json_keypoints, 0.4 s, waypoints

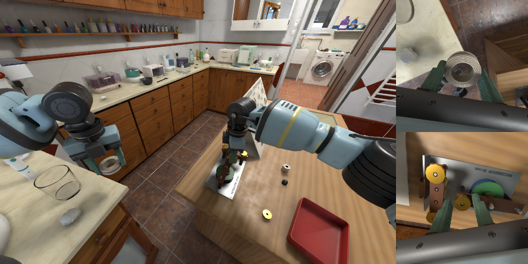R 600 -65 83, 0 0 -100, -100 -5 0, 36. L 430 317 161, 0 -1 -100, 63 -77 1, 56. Base. Head 9 37. Camera 212 13 488, 79 12 -60, 15 -99 0
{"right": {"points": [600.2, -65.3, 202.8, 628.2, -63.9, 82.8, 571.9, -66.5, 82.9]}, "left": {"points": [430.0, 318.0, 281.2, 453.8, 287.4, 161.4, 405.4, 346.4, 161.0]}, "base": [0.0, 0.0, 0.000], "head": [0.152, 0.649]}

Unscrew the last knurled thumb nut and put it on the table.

{"right": {"points": [600.0, -64.4, 202.8, 618.1, -85.7, 82.8, 581.6, -42.8, 82.9]}, "left": {"points": [429.9, 317.8, 281.0, 451.3, 290.2, 161.2, 407.9, 343.2, 160.8]}, "base": [-0.1, -0.2, 0.000]}
